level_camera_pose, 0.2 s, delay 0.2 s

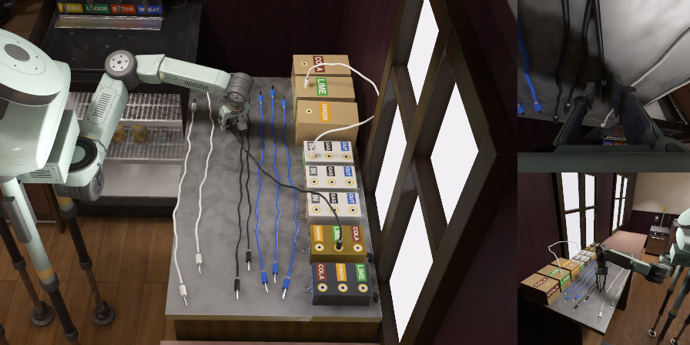R -64 1407 1497, -17 91 38, -91 0 -41, 27. Base. Camera 1433, 2 74 67, 100 -3 0
R484852624483591538409500459027 B500500500

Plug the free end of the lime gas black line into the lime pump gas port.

R484852624483591538409500460000
